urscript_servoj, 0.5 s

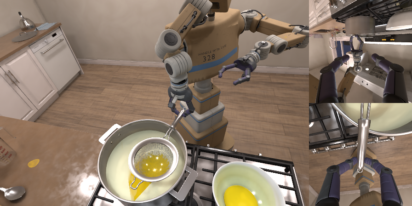R joints 146 -10 120 103 63 49 -32, 346 -415 1102, -2 4 -100, -84 -54 0, 14, tips 0 -14 145, 0 16 146. L joints 85 15 -83 114 -15 -19 0, 340 -168 1159, 16 -98 -14, 99 16 -1, 56, tips 0 36 146, 0 -36 147. Torso joints 490. Camera 751 -677 1631, -68 26 -69, 47 87 -13
servoj([2.5413, -0.1772, 2.0878, 1.7933, 1.0997, 0.8576, -0.5503]) # right
rq_move(228) # right
set_thumb([0.000, -0.014, 0.145]) # right
set_index([0.000, 0.016, 0.146]) # right
servoj([1.4908, 0.2660, -1.4425, 1.9983, -0.2634, -0.3236, -0.0021]) # left
rq_move(142) # left
set_thumb([0.000, 0.036, 0.146]) # left
set_index([0.000, -0.036, 0.147]) # left
set_torso([0.490])

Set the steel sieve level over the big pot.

servoj([2.5206, -0.1514, 2.0615, 1.7633, 1.1212, 0.8658, -0.6570]) # right
rq_move(255) # right
set_thumb([0.000, 0.015, 0.128]) # right
set_index([0.000, -0.028, 0.116]) # right
